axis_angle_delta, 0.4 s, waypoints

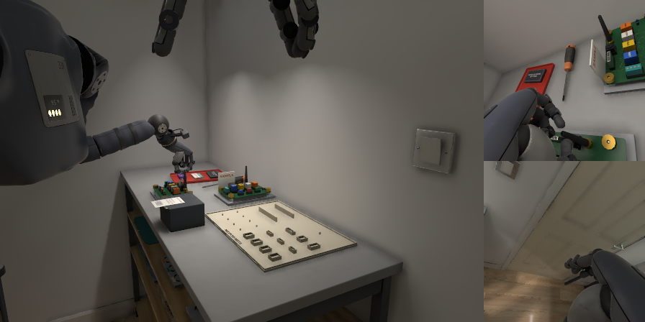R 399 -270 454, 0 0 -100, 100 0 0, 96, tips 15 -12 123, 21 106 124, 4 106 125, -13 107 122, -28 104 102. L 248 646 100, 0 0 -100, -57 -82 0, 7, tips 18 -31 107, 18 -63 108, 6 -43 74, -10 -40 66, -22 -39 58. Base. Camera 390 -574 414, 6 97 -21, 100 -6 0

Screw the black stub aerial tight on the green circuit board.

right position: 0.0 0.0 0.0
left position: 0.0 -0.2 -0.1; rotation: -0.01 0.00 1.00 49.6; gripper: 0.8; thumb: 0.0 0.0 0.0; index: 0.0 0.1 -0.1; middle: 0.0 0.0 0.0; ring: 0.0 0.0 0.0; little: 0.0 0.0 0.0
